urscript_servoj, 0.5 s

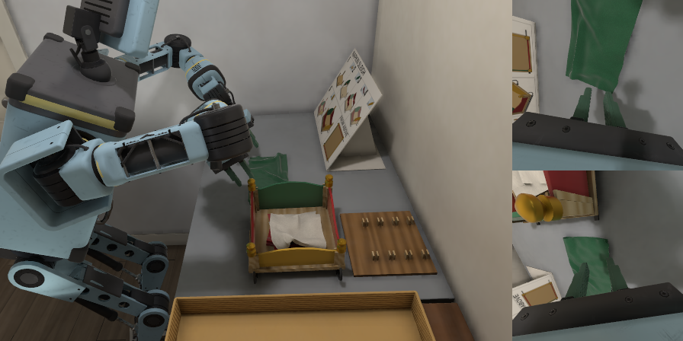R joints 135 14 -114 120 -112 75 24, 455 -37 841, 42 -5 -91, -90 6 -42, 32. L joints 122 47 -107 122 55 -66 -18, 516 175 817, 45 -9 -89, -87 20 -46, 23. Torso joints 355. Base. Camera 351 -964 1527, 12 81 -58, 98 -20 -7
servoj([2.3632, 0.2478, -1.9953, 2.0863, -1.9506, 1.3103, 0.4267]) # right
rq_move(181) # right
servoj([2.1245, 0.8150, -1.8649, 2.1257, 0.9609, -1.1519, -0.3132]) # left
rq_move(202) # left
set_torso([0.355])
set_base([0.000, 0.000, 0.0000])

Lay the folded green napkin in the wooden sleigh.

servoj([2.3899, 0.2864, -1.9216, 1.9667, -1.7510, 1.2035, -0.0731]) # right
rq_move(155) # right
servoj([2.2182, 0.8355, -1.8341, 2.1008, 1.1930, -1.1974, -0.4367]) # left
rq_move(195) # left
set_torso([0.352])
set_base([0.000, 0.000, -0.0001])
